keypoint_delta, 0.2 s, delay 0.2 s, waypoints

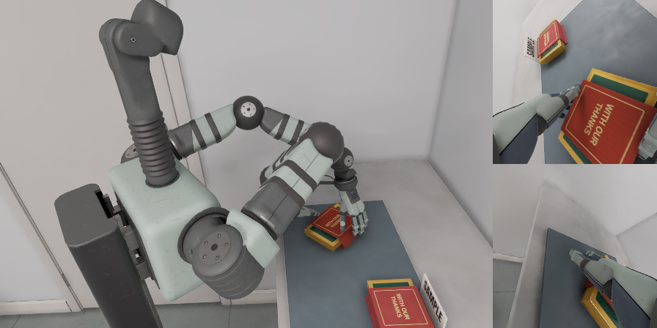R 66 781 832, -6 100 -4, 69 7 72, 41, tips 58 73 73, 29 123 78, 5 132 82, -13 124 79. L 213 748 829, -12 93 35, -47 -37 80, 11, tips 58 -74 73, 24 -96 99, 4 -99 106, -15 -91 102. Base. Camera 799, -6 53 85, 99 11 0

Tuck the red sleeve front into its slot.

R503500497503500504498499497t501499500i500500500m500499501r494500500 L489499500519502500508494517t500500500i501509503m501501502r500499500 B501500500
